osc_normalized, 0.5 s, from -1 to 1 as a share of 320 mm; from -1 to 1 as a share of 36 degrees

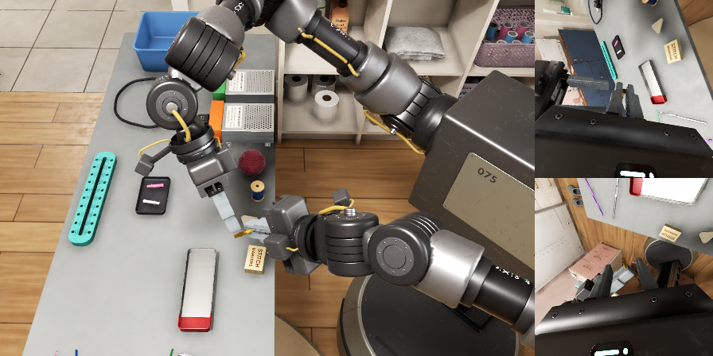R 509 -307 1019, 4 56 -83, -40 -75 -53, 41. L 484 -274 994, 12 -78 -61, 13 62 -77, 7. Camera 762 38 1675, -43 -44 -79, -72 70 0

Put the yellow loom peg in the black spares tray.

[0.008, 0.045, -0.070, 0.008, -0.009, 0.000, 0.53, 0.000, 0.000, 0.000, 0.000, 0.000, 0.000, 1.00]
